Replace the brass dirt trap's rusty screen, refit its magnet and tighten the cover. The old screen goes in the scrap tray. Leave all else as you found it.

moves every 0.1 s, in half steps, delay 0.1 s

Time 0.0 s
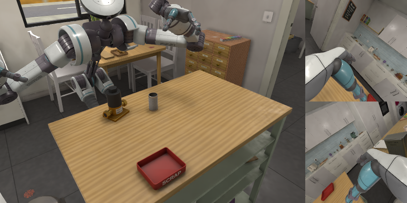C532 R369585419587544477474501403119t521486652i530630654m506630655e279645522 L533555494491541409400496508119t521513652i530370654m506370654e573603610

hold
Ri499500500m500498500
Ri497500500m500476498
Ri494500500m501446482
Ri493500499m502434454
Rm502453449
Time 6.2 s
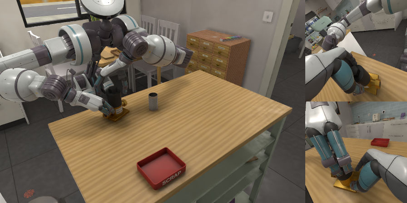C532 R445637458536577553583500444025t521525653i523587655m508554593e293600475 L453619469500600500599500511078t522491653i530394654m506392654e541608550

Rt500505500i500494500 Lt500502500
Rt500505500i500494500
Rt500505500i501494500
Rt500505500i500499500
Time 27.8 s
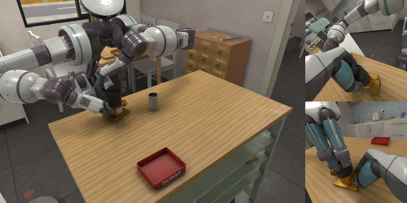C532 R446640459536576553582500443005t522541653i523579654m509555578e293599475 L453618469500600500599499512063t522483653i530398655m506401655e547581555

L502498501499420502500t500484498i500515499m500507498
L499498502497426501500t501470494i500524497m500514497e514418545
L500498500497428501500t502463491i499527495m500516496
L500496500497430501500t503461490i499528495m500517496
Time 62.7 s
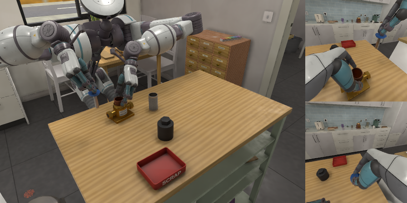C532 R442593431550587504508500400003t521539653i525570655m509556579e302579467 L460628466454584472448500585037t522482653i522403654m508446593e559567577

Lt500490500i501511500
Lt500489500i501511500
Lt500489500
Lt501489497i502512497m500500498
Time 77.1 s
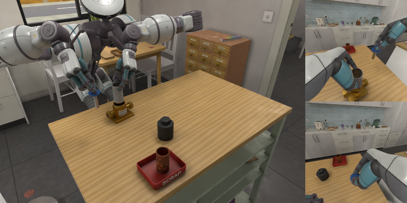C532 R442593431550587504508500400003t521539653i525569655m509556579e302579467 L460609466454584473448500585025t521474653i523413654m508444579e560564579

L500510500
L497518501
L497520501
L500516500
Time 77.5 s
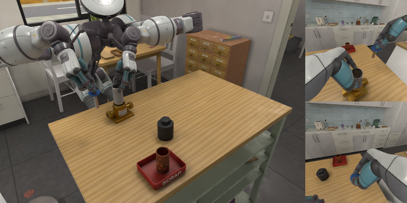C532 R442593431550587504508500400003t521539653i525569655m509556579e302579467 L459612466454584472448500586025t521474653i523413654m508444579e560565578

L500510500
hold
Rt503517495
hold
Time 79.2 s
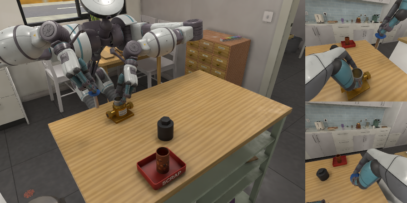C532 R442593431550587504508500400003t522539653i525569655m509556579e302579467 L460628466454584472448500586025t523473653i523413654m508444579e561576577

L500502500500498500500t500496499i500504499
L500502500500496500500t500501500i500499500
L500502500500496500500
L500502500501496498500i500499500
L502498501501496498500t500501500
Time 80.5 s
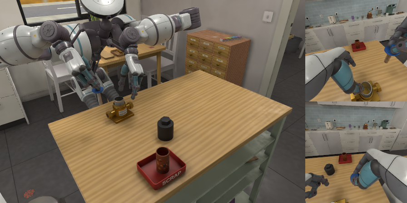C532 R445593438548587511523500403003t522539653i525569655m509556579e301580468 L472615459470593478433496574052t522491653i521393655m508445590e554559572

R527498549500464500500 L577498433517478484500m500500502e461476456
R526498551500464500500 L577500433517476484500e456482449
R525496548503466499500 L576498431515476483500e454486448
R525498548503466499500 L576502432515478483500e448488443
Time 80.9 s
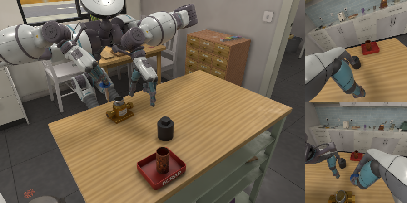C532 R451593449543587523548499412004t522539653i524569655m509556579e302578467 L490615445483598487421495561068t521502653i521382655m508446593e546554562

R527500549501464498500 L575502434515478483500e447492445
R527506549501464498500 L568502440512480484500e447498445
R524528543503468499500 L552502452511484487500e453500455
R518554536503474499500 L539502466507488490500
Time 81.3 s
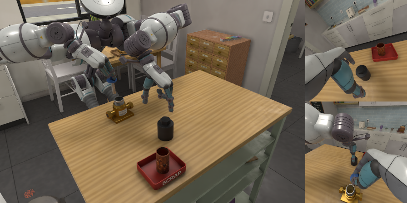C532 R456593460536587534569500427004t523539653i524569655m509556579e305573465 L507615431495600497412497547068t521502653i521382655m508445593e535552551

R510572520501484498500 L522502482
R504578506
R501568503 L500500500499500497500
R499548502
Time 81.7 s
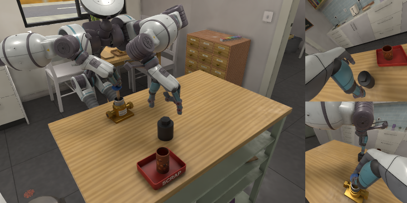C532 R459607464532587538577500437004t523539653i524569655m509556579e306575464 L512616427499600500409499542068t521502653i521382655m508445593e531553546

R498524499
R498508499
hold
hold
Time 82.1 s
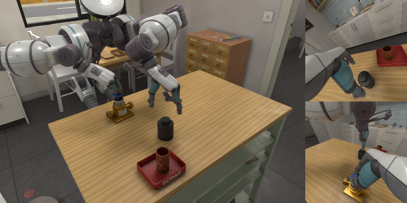C532 R459614465532587539577500436004t523539653i524569655m509556579e305578465 L512615427500600500409500542068t521502653i521382655m508445593e531553546

Li500499500m500500501
Lt500503500i502496500m499499514
R500500500 Lt500507500i505492500m498488538
Lt500509499i507491499m498454555
Lt500508499i506493499m498429544
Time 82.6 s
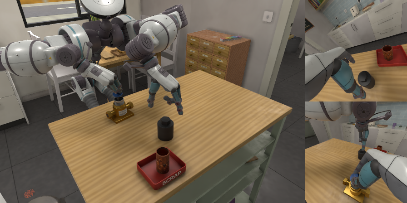C532 R459614465532587538577500436004t523539653i524569655m509556579e305578465 L512616427500600500409500542080t521508653i525375655m507440622e531553546

Lm499439520
Rt502517495 Lm500471502
Lm500490499
hold
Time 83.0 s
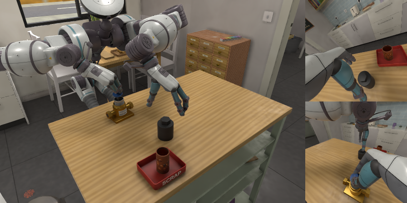C532 R459614465532587538577500436004t522539653i524569655m509556579e305578465 L512616427500600500409500542119t521513652i530370653m506373655e531553546

R501506498 L500510500500496500500t500495501i500506501m500504500
R504518497 L499530497500490500500t500492501i500510501m500509500
R504524497 L500554496500484500500t500489501i500511501m500511500
R502522496 L500574496500478500500t500490500i500510500m500511500e486534475
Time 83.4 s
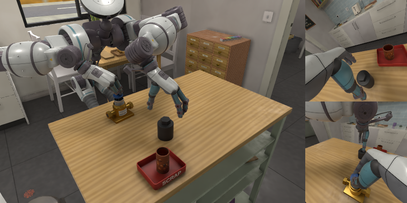C532 R459617465532587538577500437004t522539653i524569655m509556579e305578464 L512620426500600500407500538108t521507653i530379655m506378655e530555545

R501516498 L501574498500476500500t500490500i500510500m500511500e482532473
R500512500 L498562499500480500500t500494500i500509500m500505500e488538479
R499508502 L500538500500486500500t500494500i500504500m500505500e495536484
R499504502 L500518500t500497500i501500500m500501500e499522493
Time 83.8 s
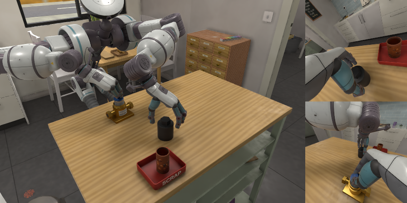C532 R459620464532587539577500436004t522539653i524570655m509556579e306578464 L512634426499600500403499523086t522496653i529391655m506389655e527562540

Re500506500 Lt500492501i500503500m500503500e501506498
Lt500497500i500502500m500502500
L500500500t500494500i500503500m500502500
Lt500501500i500499500
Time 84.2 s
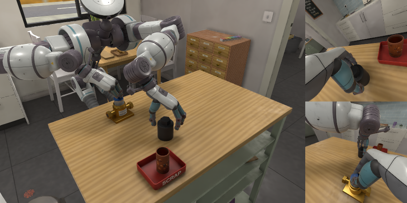C532 R459620464532587539577500436003t522539653i524570655m509556579e306579464 L512635426500600500402500521077t522490653i530393655m506392655e527566539

Li500499500
R500500500
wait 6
Rt501517495
Rt501516495i503484494 Lt500501500
Rt500508498i501492498 Lt500497500i500503500m500504500
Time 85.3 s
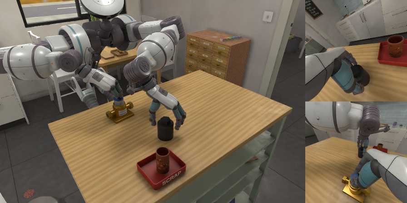C532 R459620464532587539577500436003t522539653i524570655m509556579e305579464 L512635426500600500402500521078t521491654i530392655m506392655e527565539

R500502500500498500500t501500500i499500500 Lt500494500i500507500m500507500
R502504501t500499500i500500499 Lt500491500i500510500m500510500
R502504501500498500500t500499500i500500499 Lt500490500i500510500m500511500
R500504500500496500500t500499500i500500499 Lt500497500i500506500m500511500
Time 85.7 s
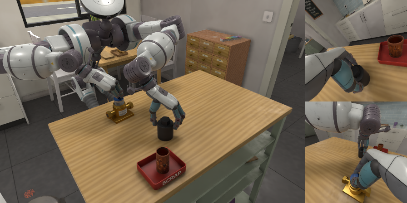C532 R459620464531587539578500437005t523538653i524571655m509556579e306578464 L512635426500600500402500521064t521485654i530400655m506401655e527565539

R500504500500496500500t500498500i500501500 Lt500502500i500501500m500502500
R495494493t499494500i499506500m500500501 Lt501485498i500509499m500503499
R486480484501500498500t498489500i498513500m500499506 Lt502468495i500518497m500507498
R467480468504500495500t499488500i498515500m500499505 L500488500500498500500t503458491i500525495m501511497e499502497
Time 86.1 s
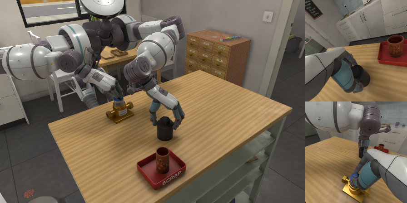C532 R458619463531587539579500439011t522534653i524575655m509556579e306579464 L512635426499600500402500521061t522485653i530402655m506404655e527565539

R446496451510500494500t499489500i498513500m500499508 L500468500500494500500t503461491i499525495e501512498
R445528453514500489500t500492500i499509500m500501505 L498442499500488500500t503459490i499529494m501516496e499516493
R460564472517498488500t500496500m500500507 L498424499501484498500e489506490
R486580493513498491500t500499500m500500505 L500406500501480498500e475476488
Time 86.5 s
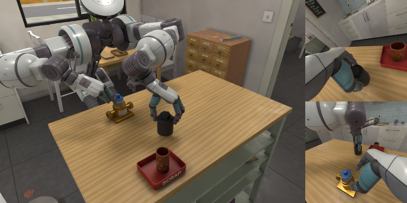C532 R449622455536581546579500439032t521521653i522592655m509555588e298592470 L512627426499600500401499515059t521483653i531402655m506405655e527567538

R505582512508498493500t500501500i500501500 L501396503500478500500e465446490
R511572519t500502500 L493398510502478501500e461440492
R508554515 L476400517502476501500e458442490
R505532507500500500500 L456420532501478498500e470454497
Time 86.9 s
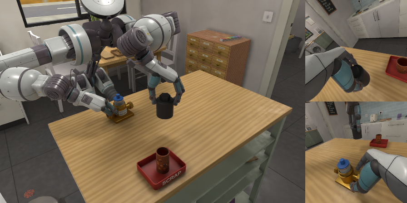C532 R450638457538577551580500440032t521522653i522593655m509554592e296596472 L511605427499600500400499498059t521483653i531403655m506405655e521559536

R501514503 L435446546501480498500e482460505
L423472558500482500500e487454509
L418490562502484501500e485450513
L415498565502486501500e480446513
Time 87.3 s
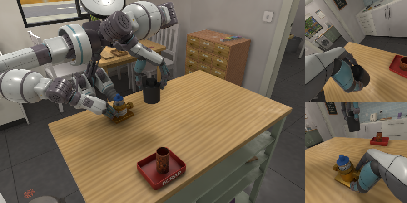C532 R450641457538577552580500440031t521523653i522593655m509554592e296596472 L497594437500600499401500484059t521483653i531403655m506405655e517549537

L413500564502486501500e478446514
L414498562502486501500e472448511
L415500565504486502500e470454507
L415502565504486502500e468458507
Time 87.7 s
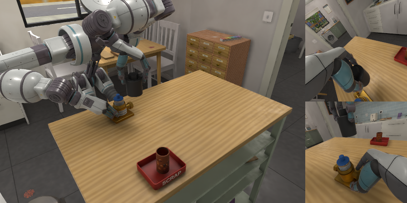C532 R450640457538577551580500440031t521523653i522593655m509554592e296596472 L478594451501600498404500473059t521483653i531403655m506405655e512537540

L415502563504486502500e466462506
L426520555504484502500e470480497
L444546542502482501500
L466560524502482501500t504459490
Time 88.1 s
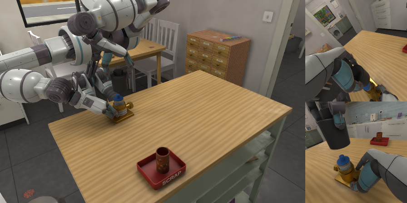C532 R450640458538577551580500440031t521523653i522593655m509554592e296596472 L461597464501600499407500462059t521483653i531403655m506405655e506529541

L487558509504484502500
L499538502
L502516501501496503500
hold
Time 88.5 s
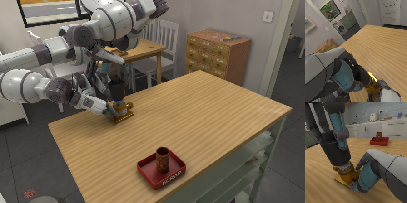C532 R450641457538577551580500440031t521523653i522593655m509554592e296596472 L459607466500600500411500454059t522483653i531403655m506405655e505534538

L500498500500500500500
hold
L501510498
L504524497e508520493
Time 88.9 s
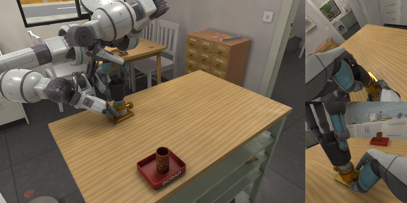C532 R450640457538577551580500440031t521523653i522593655m509554592e296596472 L458607466500600500411500453059t522483653i531403655m506405655e505535538

L505532498e517538488
L503534499e517540488
L502530501
L500522500
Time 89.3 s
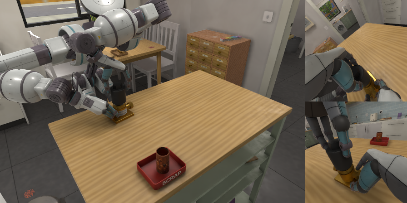C532 R450641457538577551580500440031t521523653i522593655m509554592e296596472 L459614465500600500411500453059t522483653i531403655m506405655e507541535

L500516500
L499514502
L500510500
L500504500
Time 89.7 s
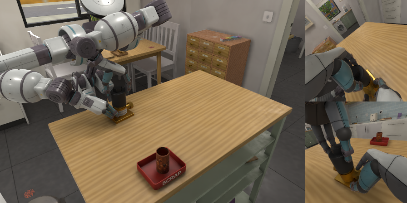C532 R450640457538577551580500440031t521523653i522593655m509554592e296596472 L459618465500600500411500454059t522483653i531403655m506405655e508544535

hold
hold
Rt500501500i500498500 L501502498500520500500
Rt500504500i501495500 L501502498500544500500
R500498500t500504500 L503502499500572500500e533482527
